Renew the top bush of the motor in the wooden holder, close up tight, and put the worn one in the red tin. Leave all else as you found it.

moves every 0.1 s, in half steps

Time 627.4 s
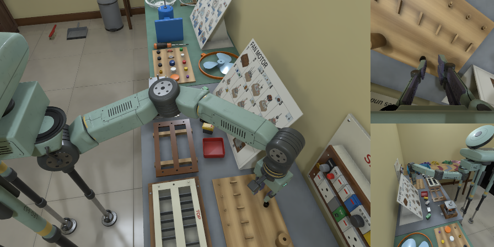C549 R554679332500600500444500583026e481625385

hold
hold
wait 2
R501486501
R503476497
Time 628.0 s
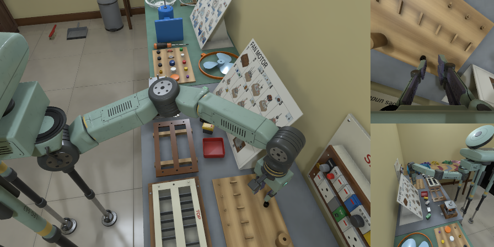C549 R554677332500600500444500583026e481625385

R512482481
R520498468
R517514474
R508522488
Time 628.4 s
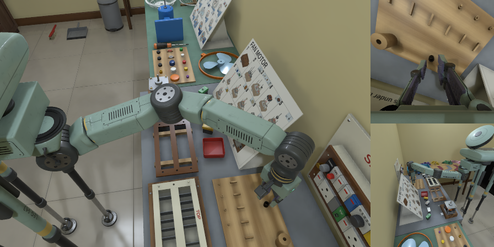C549 R557677327500600500444500583026e483625378

R502516496
hold
hold
hold
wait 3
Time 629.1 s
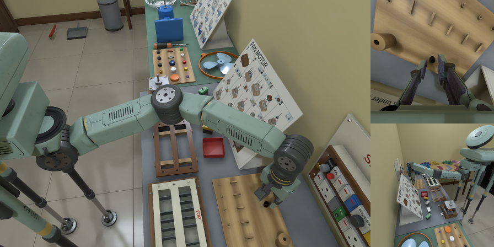C549 R557679327500600500444500583026e483626378

R500510500
R501522499
R501526499
R500520500
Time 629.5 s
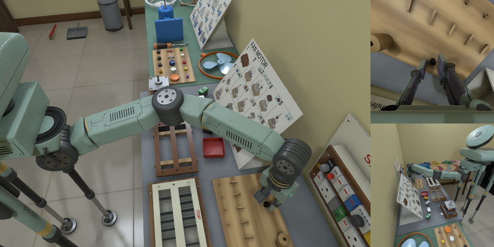C549 R557683327500600500444500583026e483628379

R499512501
R500504500
hold
R500500500500502500484
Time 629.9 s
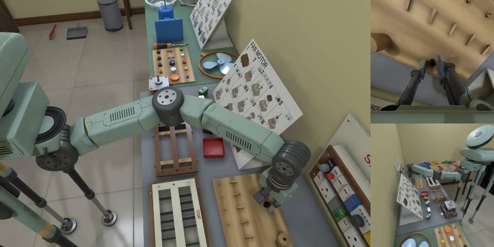C549 R557684327500600500444500583026e484629379

hold
hold
hold
hold
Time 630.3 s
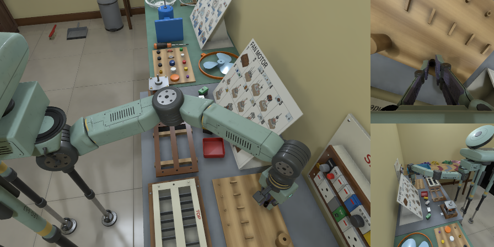C549 R557684327500600500445500583013e484629379

hold
R500500500500500500496
hold
hold
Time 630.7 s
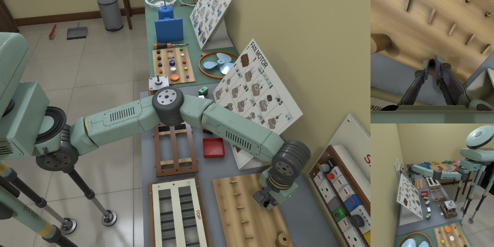C549 R557684327500600500445500583013e484629379

hold
hold
R500488500
R500476500
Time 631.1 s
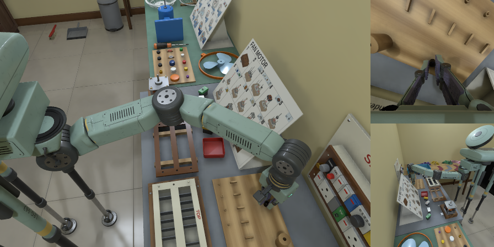C549 R557683327500600500445500583013e483628379

R499460501500502500500
R495448507500504500500
R486432521500510500500
R474422537499514501500
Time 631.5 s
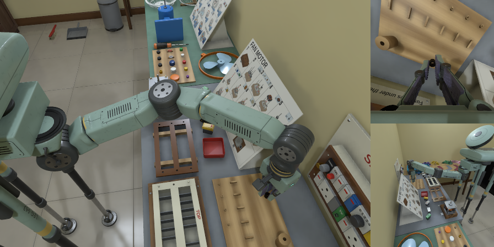C549 R556672329500600500448500586013e482623380

R462426559499518501500
R451442574501520501500
R444460584501522501500
R440476589500524503500
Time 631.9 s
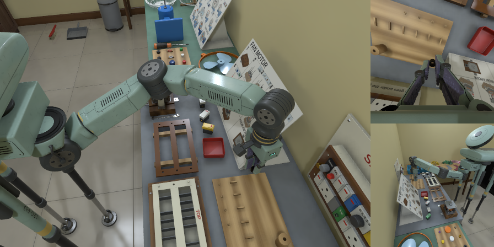C549 R546659344501600500461500592013e473616396

R439492590500524503500
R437504592500522503500
R436514593500522503500
R439524590500524503500
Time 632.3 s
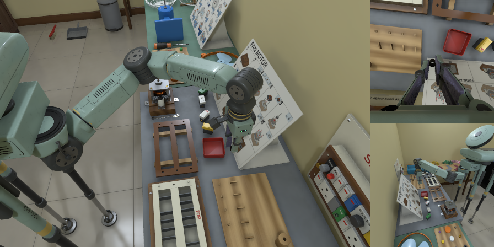C549 R531659366500600500480500598013e460616415

R440536589500524503500
R444546584499524501500
R459556565500522500500
R474562540501516501500
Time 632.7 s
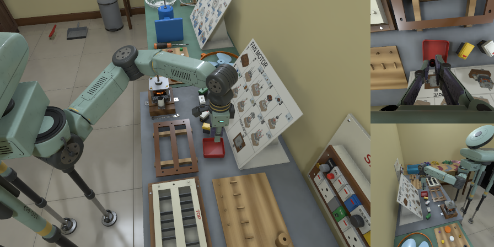C549 R520670382500600500497500600013e446623429

R488554519501510501500
R495538507
R500518500
hold
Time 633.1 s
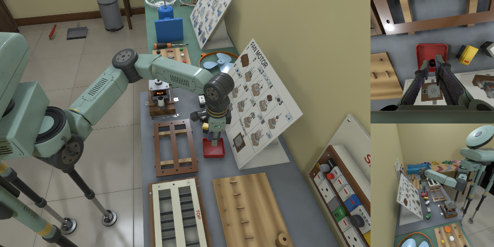C549 R520677383500600500500500600013e444628431

R499500499
hold
R500500500
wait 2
R500512500e500500500
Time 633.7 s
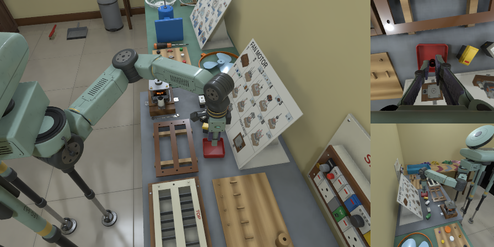C549 R519677383500600500500500600013e444628431

R500526500e499504501
R500530500
R499528499
R500522500
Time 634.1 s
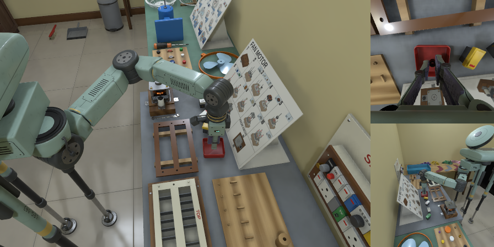C549 R519682383500600500500500600013e444630432

R500518500
R500510500
R500502500500500500513
hold
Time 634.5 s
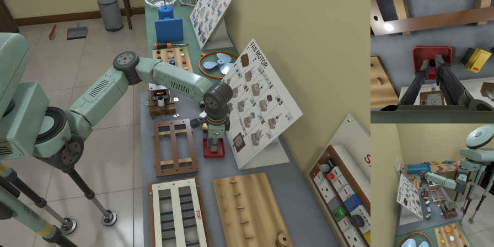C549 R519685383500600500500500600013e444631432

R500500500
hold
hold
hold
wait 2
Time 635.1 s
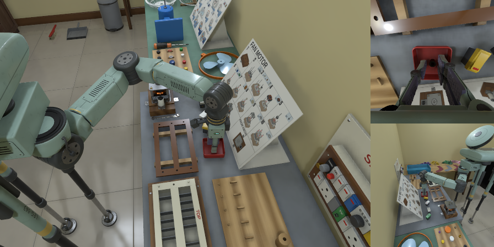C549 R519685383500600500500500600026e444631432

R500486500
R500472500500500500540
R500456500500500500540
R500444500500500500540
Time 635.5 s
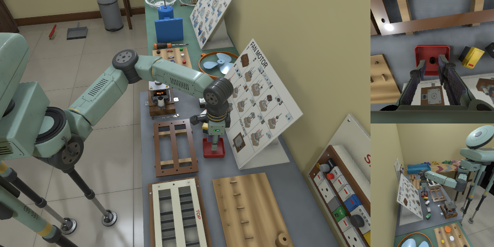C549 R519681383500600500500500600028e444628431

R500426500500500500540
R497414500500500500540
R482408495500500500534
R462418491
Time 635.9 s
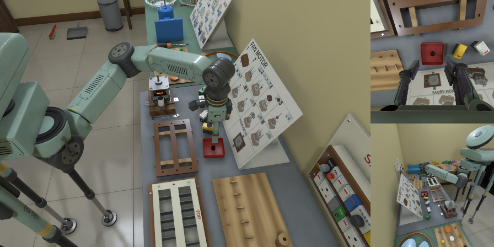C549 R519664383500600500500500600060e443620430

R440434487
R424450482
R424464482
R431472484
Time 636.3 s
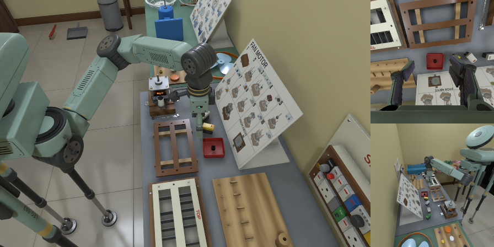C549 R503649379501600500500500600080e434614432

R450482489
R466490493
R483496496
R496498498
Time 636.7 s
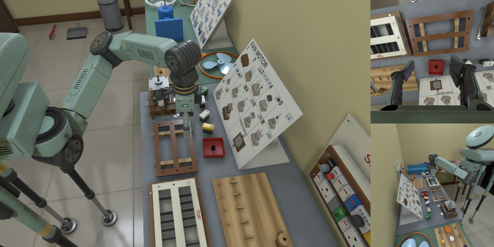C549 R495646378501600500500500600080e429612434

hold
hold
hold
hold
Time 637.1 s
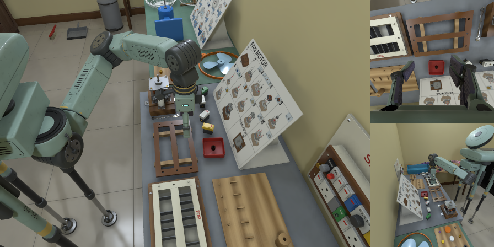C549 R495646378500600500500500600080e429612433

hold
hold
hold
hold
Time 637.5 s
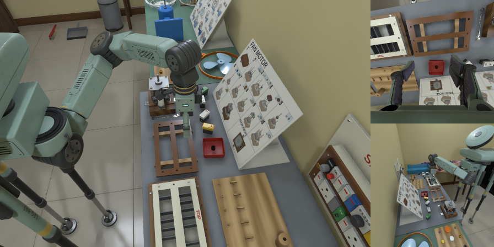C549 R495646378500600500500500600080e429612433

done
